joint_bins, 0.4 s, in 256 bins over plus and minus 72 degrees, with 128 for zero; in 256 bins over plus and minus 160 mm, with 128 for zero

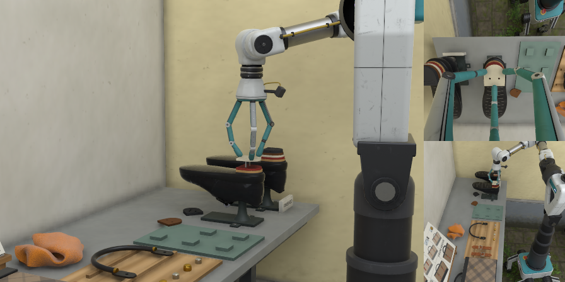R joints 66 103 -80 128 85 -76 -21, 334 -526 190, 1 -1 -100, 68 74 0, 43, tips 0 -27 198, 24 15 199, -25 15 199. Torso joints 432. Base. Camera 31 1090 477, 24 -96 -15, -97 -24 0

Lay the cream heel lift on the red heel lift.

127 128 128 128 127 129 128 41 128 128 128 128 128 128 128 128 128 128 128 128 128
